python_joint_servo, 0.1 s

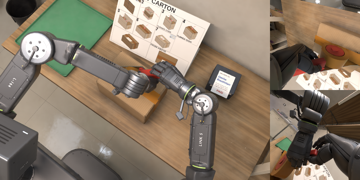R joints 66 47 -47 90 -48 59 120, 546 -108 330, 15 65 -74, 2 75 66, 31, tips 12 18 104, 18 61 105, 3 61 105, -10 61 102, -23 64 91. L joints 118 0 -111 87 -93 70 157, 543 -53 260, 60 57 -56, -8 74 67, 20, tips 13 -21 105, 18 -53 106, 3 -52 106, -11 -53 102, -23 -55 92. Torso joints 707. Base. Camera 192 -275 1182, 29 21 -93, 59 -81 0
right.servo_j([1.150, 0.816, -0.826, 1.565, -0.840, 1.033, 2.091])
right.gripper.move(0.031)
right.move_thumb(0.012, 0.018, 0.104)
right.move_index(0.018, 0.061, 0.105)
right.move_middle(0.003, 0.061, 0.105)
right.move_ring(-0.010, 0.061, 0.102)
right.move_little(-0.023, 0.064, 0.091)
left.servo_j([2.058, 0.004, -1.936, 1.511, -1.619, 1.216, 2.738])
left.gripper.move(0.020)
left.move_thumb(0.013, -0.021, 0.105)
left.move_index(0.018, -0.053, 0.106)
left.move_middle(0.003, -0.052, 0.106)
left.move_ring(-0.011, -0.053, 0.102)
left.move_little(-0.023, -0.055, 0.092)
torso.move(0.707)
base.move(0.000, 0.000, 0.000)

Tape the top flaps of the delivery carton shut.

right.servo_j([1.151, 0.816, -0.827, 1.566, -0.841, 1.033, 2.093])
right.move_thumb(0.013, 0.018, 0.105)
right.move_middle(0.003, 0.060, 0.105)
left.servo_j([2.059, 0.005, -1.935, 1.511, -1.618, 1.216, 2.737])
left.gripper.move(0.005)
left.move_thumb(0.014, -0.028, 0.103)
left.move_index(0.018, -0.049, 0.104)
left.move_middle(0.003, -0.050, 0.105)
left.move_ring(-0.011, -0.046, 0.102)
left.move_little(-0.023, -0.049, 0.092)
